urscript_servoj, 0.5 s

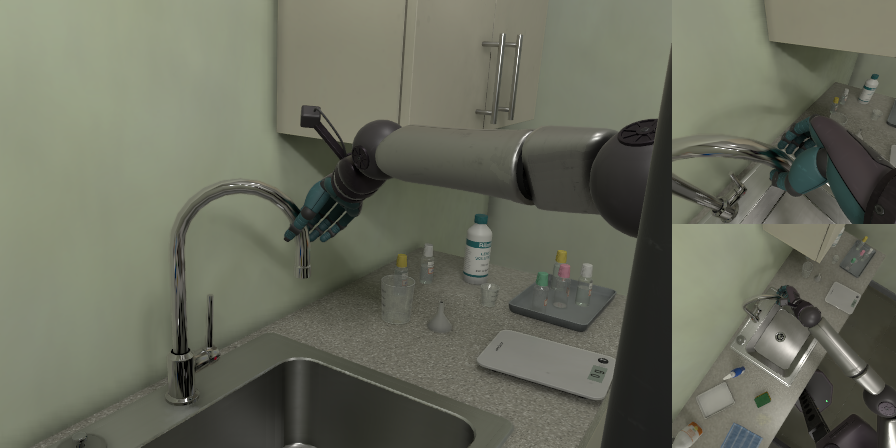R joints -66 82 65 28 -76 34 68, 173 851 1189, -44 45 -78, 72 69 0, 32, tips 15 24 125, 21 70 126, 4 71 125, -13 71 122, -28 72 109. Torso joints 909. Camera -319 47 1477, 55 78 -28, 82 -57 4
servoj([-1.1571, 1.4359, 1.1324, 0.4945, -1.3184, 0.6019, 1.1872])
rq_move(170)
set_thumb([0.015, 0.024, 0.125])
set_index([0.021, 0.070, 0.126])
set_middle([0.004, 0.071, 0.125])
set_ring([-0.013, 0.071, 0.122])
set_little([-0.028, 0.072, 0.109])
set_torso([0.909])

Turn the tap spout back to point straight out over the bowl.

servoj([-1.1261, 1.3795, 1.0614, 0.6324, -1.4104, 0.5962, 1.3894])
rq_move(169)
set_thumb([0.015, 0.023, 0.124])
set_ring([-0.013, 0.071, 0.121])
set_little([-0.028, 0.073, 0.109])
